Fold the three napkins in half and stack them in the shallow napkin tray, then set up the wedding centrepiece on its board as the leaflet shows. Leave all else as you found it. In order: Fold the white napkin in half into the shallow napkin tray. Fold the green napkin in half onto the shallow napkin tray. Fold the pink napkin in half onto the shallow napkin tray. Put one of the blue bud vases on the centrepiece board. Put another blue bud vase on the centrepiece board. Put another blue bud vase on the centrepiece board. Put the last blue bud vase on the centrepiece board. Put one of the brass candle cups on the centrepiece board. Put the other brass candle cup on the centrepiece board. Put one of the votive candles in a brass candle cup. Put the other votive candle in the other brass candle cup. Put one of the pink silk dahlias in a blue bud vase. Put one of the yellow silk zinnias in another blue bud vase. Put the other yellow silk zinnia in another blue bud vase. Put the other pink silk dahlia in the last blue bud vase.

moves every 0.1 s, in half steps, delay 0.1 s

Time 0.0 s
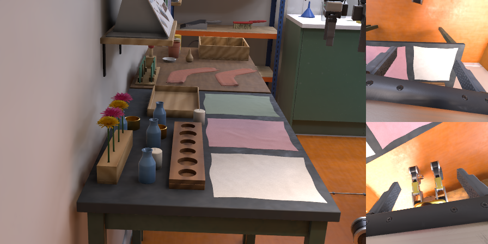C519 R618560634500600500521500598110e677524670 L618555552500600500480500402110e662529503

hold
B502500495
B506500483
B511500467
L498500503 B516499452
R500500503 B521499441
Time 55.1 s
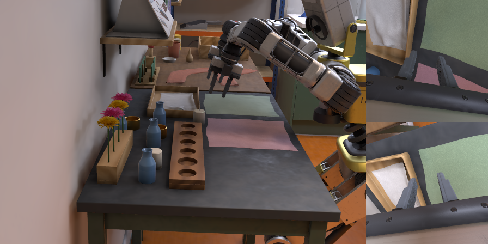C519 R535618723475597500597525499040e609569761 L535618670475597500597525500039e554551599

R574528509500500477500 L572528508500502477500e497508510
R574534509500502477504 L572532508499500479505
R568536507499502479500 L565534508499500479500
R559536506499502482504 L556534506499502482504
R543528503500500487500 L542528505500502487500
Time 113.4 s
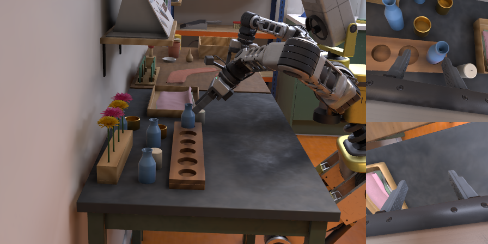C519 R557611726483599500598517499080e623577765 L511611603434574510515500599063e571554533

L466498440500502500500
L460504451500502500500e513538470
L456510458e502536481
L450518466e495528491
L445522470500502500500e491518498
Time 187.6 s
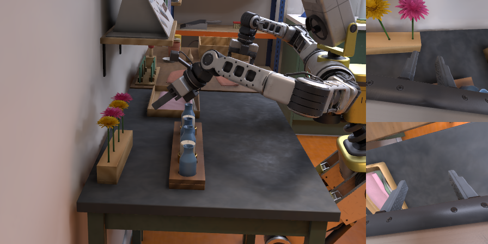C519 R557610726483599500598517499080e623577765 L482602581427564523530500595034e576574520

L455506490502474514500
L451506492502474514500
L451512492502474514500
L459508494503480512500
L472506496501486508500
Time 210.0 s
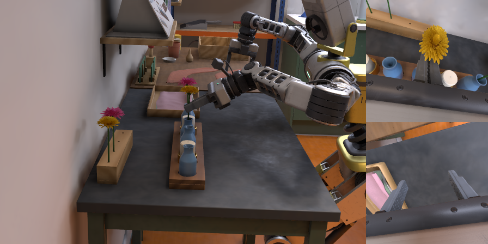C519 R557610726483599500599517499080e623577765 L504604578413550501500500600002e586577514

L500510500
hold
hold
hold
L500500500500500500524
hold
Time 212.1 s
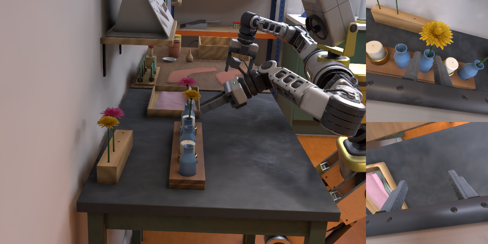C519 R557611726483599500599517499080e623577765 L515601573413550500500500600026e596583509

L488494427
L485494432
L484494436
L481494437e528526499
L478494440
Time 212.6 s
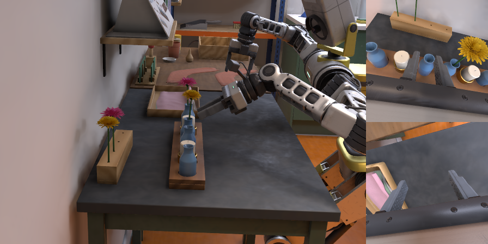C519 R557610726483599500598517499080e623577765 L513600555414550500501500600029e610592507

L475494445
L472498448
L468498450
L459498452
L450498456
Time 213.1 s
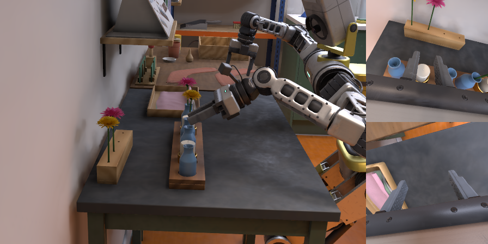C519 R557611726483598500598517499080e623577765 L506599540414550500501500600029e613594507

L446500462
L443498466
L442498470
L443500473
L442502480
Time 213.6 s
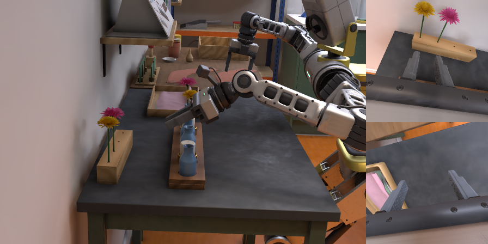C519 R557611726483598500598517499080e623577765 L491598530414551500501500600029e605588507

L443506486
L439512490
L436518491
L438522495
L444522497e453478521
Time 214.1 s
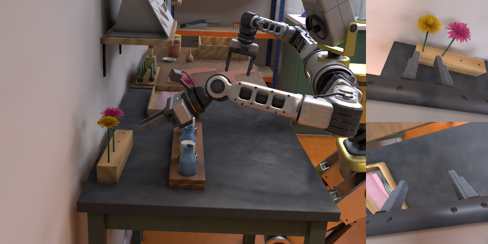C519 R557610726483598500598517499080e623577765 L475601526414551500501500600029e592582511

L457516497
L472508496
L488506499
L494502501
hold
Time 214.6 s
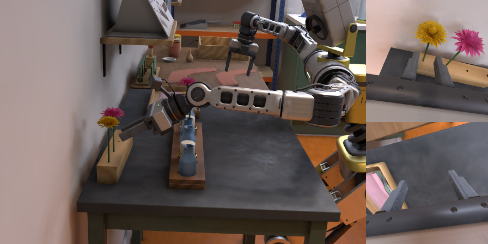C519 R557610726483599500598517499080e623577765 L465605525414550500501500600029e583579515

hold
L497502500
L493506499500500500497
L484510500
L477512500502500501496
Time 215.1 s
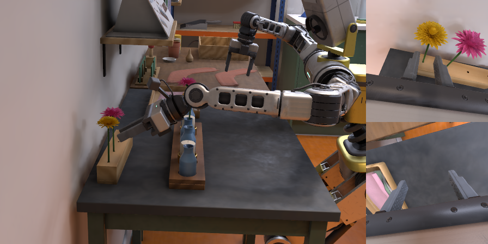C519 R557610726483598500598517499080e623577765 L463605525414550500500500600026e583579515

L473516502
L473516499
L473516499
L474514500500500500496
L482510501
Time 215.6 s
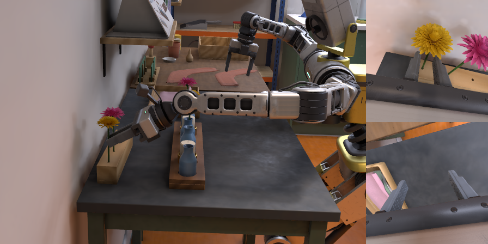C519 R557610726483598500598517499080e623577765 L456610525413550501501500600020e576578519

L487506500
hold
hold
hold
L501502498500500500497
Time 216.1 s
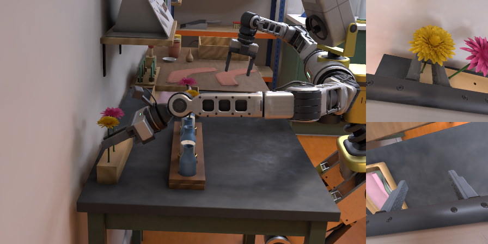C519 R557610726483599500598517499080e623577765 L454611525413550501501500600020e573579521

hold
L500500500500500500497
hold
L500500500500500500497
hold
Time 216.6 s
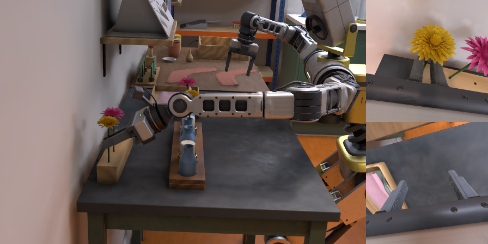C519 R557610726483599500599517499080e623577765 L454611525413550501501500600011e573579521

L500500500500500500497
hold
L500500500500500500497
hold
hold
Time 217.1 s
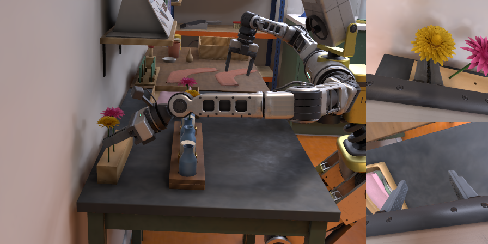C519 R557610726483599500599517499080e623577765 L454611525413550501501500600003e573579521

hold
L500490500
L500476500500500500507
L500464500
L500456500
L500452500
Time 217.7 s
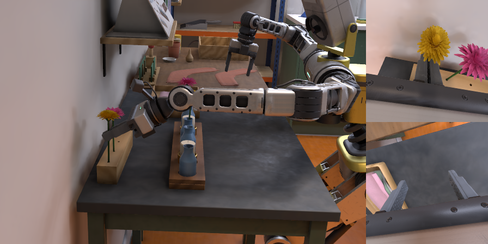C519 R557610726483599500599517499080e623577765 L454605525413550501501500600002e573578521

L502452501
L506456502
L516460502e512484494
L529464505500502500500e527488485
L539466508500504500500e533494480
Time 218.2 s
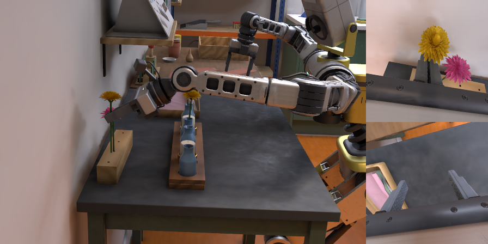C519 R557610726483599500599517499080e623577765 L456593526413550501501500600002e575574520

L544470512500506500500
L547474514500506500500
L546480516500506500500
L540486516500506500500
L537490521500506500500
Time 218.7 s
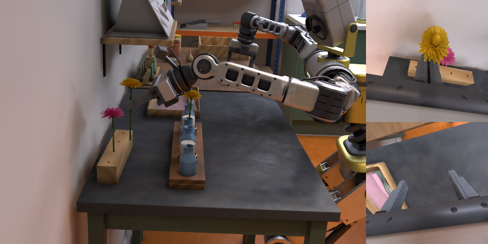C519 R557610726483599500599517499080e623577765 L468586529413549505506500600002e584575515

L539490525500508500500
L538490530501510498500
L538492532501510498500
L537494537500510500500
L537494537500512500500
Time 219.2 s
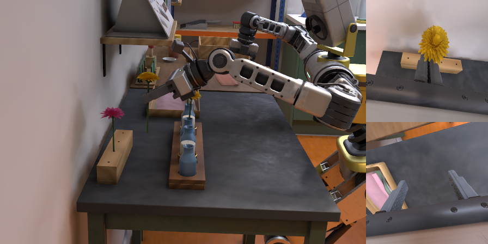C519 R557611726483599500599517499080e623577765 L478584537414550512513500599002e591578511

L538494540500512500500
L538494540500510500500
L538496540500510500500
L536496538500510500500
L536498536
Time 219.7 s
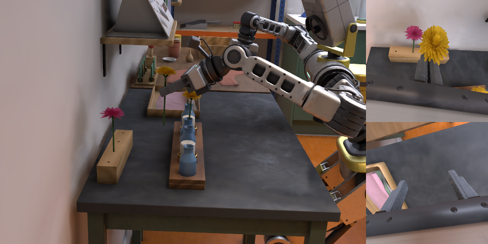C519 R557610726483599500599517499080e623577765 L489583547415549520523500597002e596581509

L535498533501504498500
L535500533501504498500
L535502530
L536504528
L537506527
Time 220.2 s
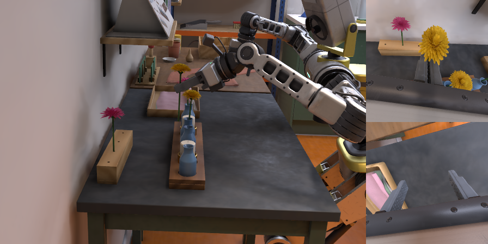C519 R557610726483599500599517499080e623577765 L498582556416550523526499597002e600584508

L531508522
L520506516
L511504509
hold
hold
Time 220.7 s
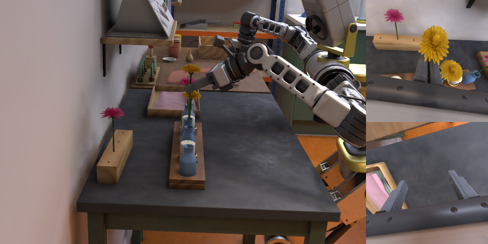C519 R557610726483599500599517499080e623577765 L504584560416550523526499597002e602586508

hold
L500504500
L500508500
L498514499
L498516499
L500518500
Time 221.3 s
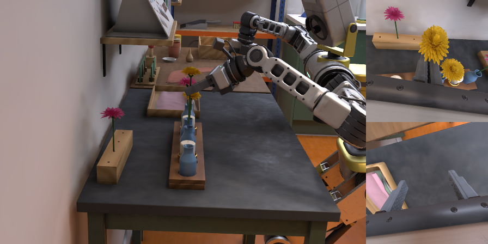C519 R557610726483599500598517499080e623577765 L504586560416550523526499597002e603587508

L500520500
L500522500
L501522498
L501522498
L500522500
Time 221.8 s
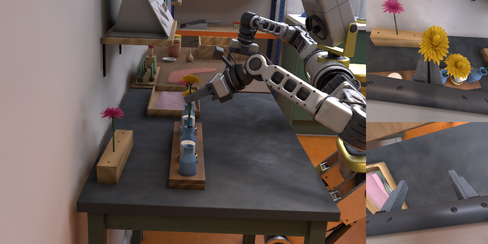C519 R557610726483599500599517499080e623577765 L504591560416550523526499597002e605588507

L502524501
L502528501
L500530500
L498530499
L500528500
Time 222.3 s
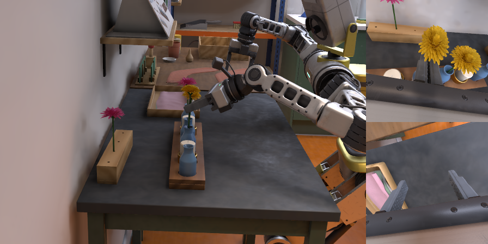C519 R557610726483599500599517499080e623577765 L504599560416550523526499597002e607590507

L500528500
L500526500
L500522500
L500516500
L500512500
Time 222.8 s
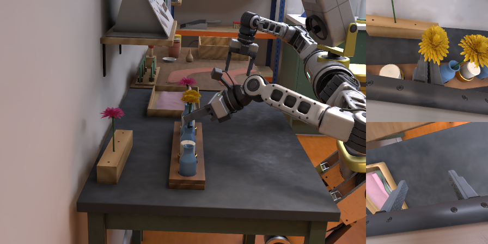C519 R557610726483599500598517499080e623577765 L504605560416550523526499597002e608591507

hold
hold
hold
L500500500500500500524
hold
hold
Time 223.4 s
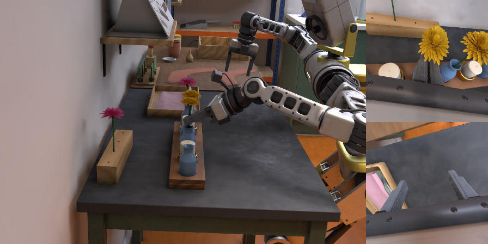C519 R557610726483599500598517499080e623577765 L504606560416550523526499597010e608591507

hold
hold
hold
L507496498
L517492495
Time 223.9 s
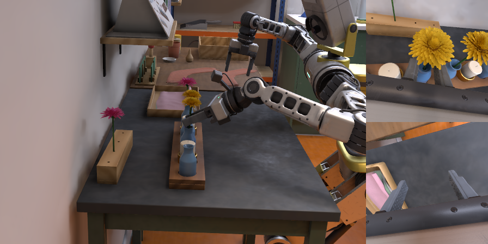C519 R557611726483599500599517499080e623577765 L504606560416550523526499597026e608591507

L529488492
L536484490
L540482488
L540482488
L526486480
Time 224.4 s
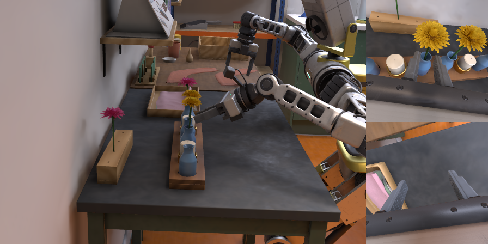C519 R557611726483599500599517499080e623577765 L513602558416550523526499597026e616595507

L509490466498502499503
R500500500 L495492448
L488492435e510514503
L482492432
L478492437499502502500
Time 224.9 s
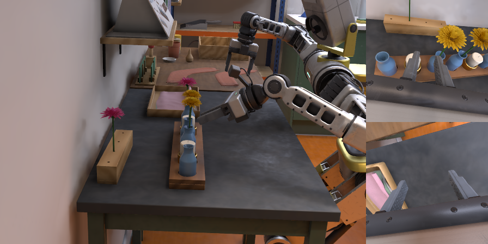C519 R557610726483599500598517499080e623577765 L514600545417550523527500596029e621599507

L473492441
L468492444500502500500
L464494452500504500500
L463496463500504500500
L457498477500504500500
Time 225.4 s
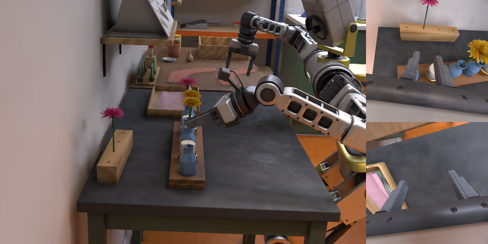C519 R557610726483598500598517499080e623577765 L506598531417550526530500595029e618597507

L449500488500504500500
L438502495500506500500
L433500498
L435500505499504502500
L439502510
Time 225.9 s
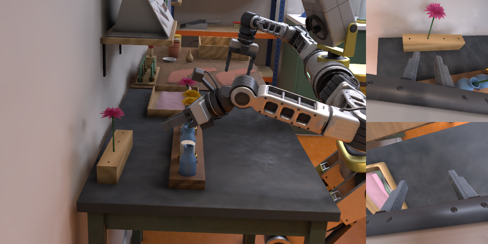C519 R557610726483598500598517499080e623577765 L490598528419550530534500594029e606589507

L441506517500500500500
L442512523
L442516528
L443518531e447472522
L448520531e453478521
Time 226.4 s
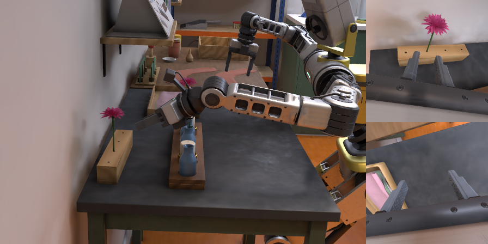C519 R557610726483598500598517499080e623577765 L474601534419550531535500594029e591583511

L456516527
L468516521
L478510516
L489504507
hold
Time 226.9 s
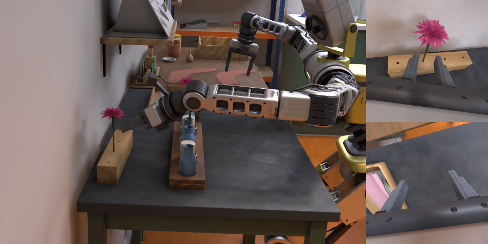C519 R557610726483598500598517499080e623577765 L465605540419550530535500594029e581579516

hold
hold
L496502502
L492506504500500500497
L485510506
L478512508500500500497
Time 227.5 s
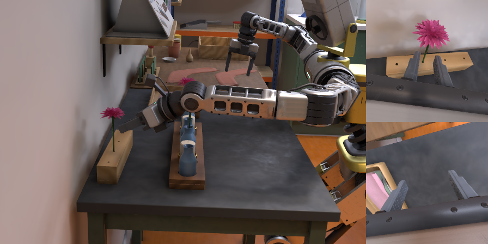C519 R557610726483599500599517499080e623577765 L463605540419550530535500594026e580579516

L474516510
L473516509
L475516509
L477514510500500500496
L482510506
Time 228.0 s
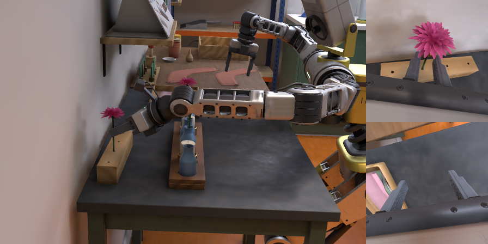C519 R557610726483599500598517499080e623577765 L457610543419550530535500594020e574580520

L488508503
hold
hold
L500500500
hold
L500500500500500500497
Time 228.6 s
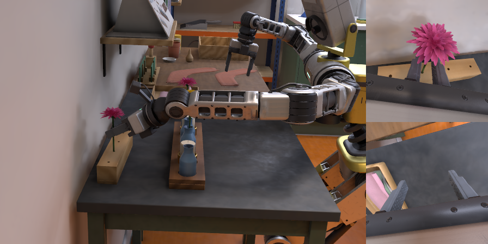C519 R557610726483598500598517499080e623577765 L454611543419550530535500594020e571580522

hold
L500500500500500500497
hold
L500500500500500500497
hold
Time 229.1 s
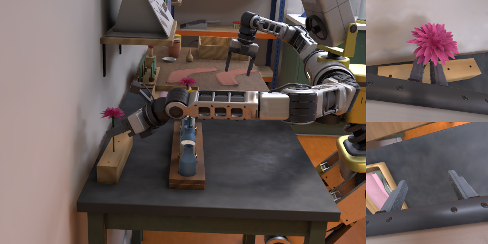C519 R557610726483599500598517499080e623577765 L454611543419550530535500594011e571580522

L500500500500500500497
hold
L500500500500500500497
hold
hold
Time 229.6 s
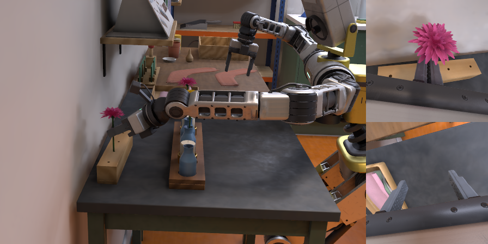C519 R557610726483599500599517499080e623577765 L454611543419550530535500594003e571580522

hold
L500488500
L500476500500500500507
L500464500
L500456500
L500450500
